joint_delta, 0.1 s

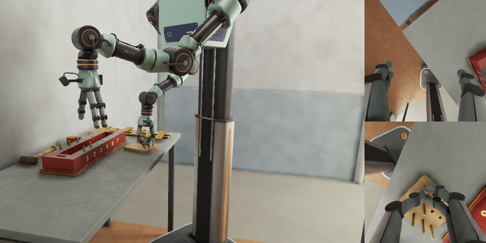R joints -44 0 108 1 -59 19, 162 -231 817, 9 2 -100, 94 -34 8, 0, tips 0 -7 145, 12 9 147, -12 3 144. L joints 38 -10 67 -8 -105 94, 601 155 1055, 0 0 -100, 0 -100 0, 126, tips 0 75 145, 12 -74 147, -12 -74 147. Torso joints 916. Base. Camera 923 969 1222, -63 -75 -20, -77 64 2

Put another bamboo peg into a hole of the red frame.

R497500511500492500501t500514493i500485493m500492497 B500500500
